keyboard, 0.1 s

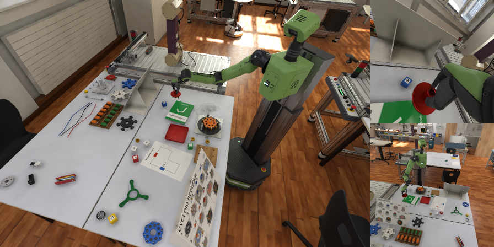R -47 904 1173, 0 100 0, -61 0 79, 13, tips 16 28 124, 15 66 125, 6 45 62, -10 43 56. Base. Camera 1789, 2 74 67, 100 -3 0

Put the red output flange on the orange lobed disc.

> x13 B -29 0 1.5
